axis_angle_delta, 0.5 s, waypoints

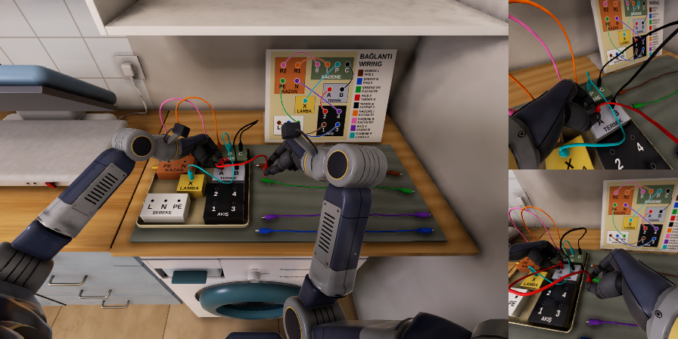R 485 -35 1044, 11 61 -79, 98 -18 0, 0, tips 15 36 125, 16 58 127, 6 45 63, -10 43 56, -22 42 51. L 569 103 972, -9 -60 -80, -98 17 -2, 0, tips 15 -37 123, 16 -57 125, 6 -45 63, -10 -43 56, -22 -42 51. Base. Head 0 48. Camera 112 1 1455, 67 0 -75, 0 -100 0

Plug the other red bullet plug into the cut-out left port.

right position: 0.5 6.7 -1.0; rotation: -0.67 -0.74 0.07 1.1; gripper: 0.0; thumb: 0.3 1.7 -0.6; index: 0.3 -1.7 -0.6; middle: 0.0 0.0 0.0; ring: -0.1 0.0 0.1; little: 0.1 -0.1 0.1
left position: 0.0 0.1 0.1; gripper: 0.9; thumb: -0.1 0.8 0.0; index: -0.1 -0.7 0.0; middle: 0.0 0.0 0.2; ring: 0.0 0.1 0.2; little: 0.1 0.1 0.0
base: 0.0 0.0 0.0
